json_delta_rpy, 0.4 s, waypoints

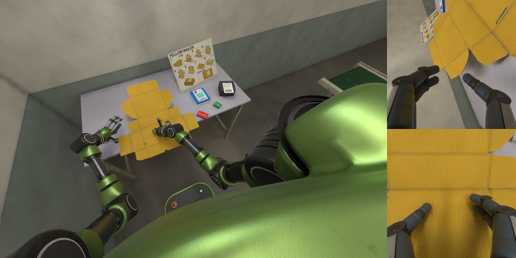R 624 -19 21, 74 -3 -67, 3 -100 8, 76, tips 0 -48 145, 12 42 147, -12 48 146. L 674 211 152, 70 -66 -26, 3 40 -92, 44, tips 0 30 145, 12 -31 146, -12 -31 146. Base. Camera 90 -26 821, 45 -21 -87, -42 -91 0

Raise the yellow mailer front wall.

{"right": {"position": {"x": 0.9, "y": -4.2, "z": -13.0}, "rotation": {"roll": -1.0, "pitch": 9.5, "yaw": 1.6}, "grip": 0.48, "thumb": {"thumb_x": 0.0, "thumb_y": 3.3, "thumb_z": -0.1}, "index": {"index_x": 0.0, "index_y": 1.5, "index_z": 0.0}, "middle": {"middle_x": 0.0, "middle_y": -4.8, "middle_z": 0.0}}, "left": {"position": {"x": -118.2, "y": -5.9, "z": -5.3}, "rotation": {"roll": -5.0, "pitch": 15.9, "yaw": 29.3}, "grip": 0.29, "thumb": {"thumb_x": 0.0, "thumb_y": -2.3, "thumb_z": 0.1}, "index": {"index_x": 0.0, "index_y": 3.5, "index_z": 0.1}, "middle": {"middle_x": 0.0, "middle_y": 3.5, "middle_z": 0.1}}, "base": {"forward": -0.1, "left": 0.0, "turn_left": 0.0}}
